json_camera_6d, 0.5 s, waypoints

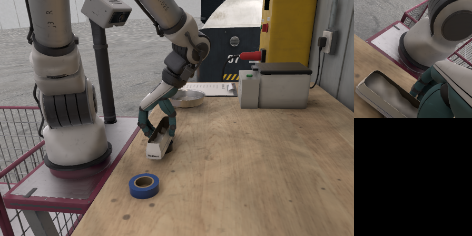R -44 39 713, 17 92 35, -98 12 16, 37, tips 15 18 124, 21 70 125, 4 70 125, -13 67 122. Camera 341, -4 -93 -37
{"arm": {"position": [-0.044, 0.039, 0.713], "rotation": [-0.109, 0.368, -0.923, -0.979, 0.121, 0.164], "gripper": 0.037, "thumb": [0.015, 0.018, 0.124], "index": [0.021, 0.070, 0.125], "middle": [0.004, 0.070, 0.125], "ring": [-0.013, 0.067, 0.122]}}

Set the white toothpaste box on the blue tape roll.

{"arm": {"position": [-0.045, 0.030, 0.710], "rotation": [-0.115, 0.367, -0.923, -0.981, 0.107, 0.165], "gripper": 0.022, "thumb": [0.016, 0.030, 0.122], "index": [0.021, 0.065, 0.124], "middle": [0.004, 0.067, 0.124], "ring": [-0.013, 0.064, 0.121]}}
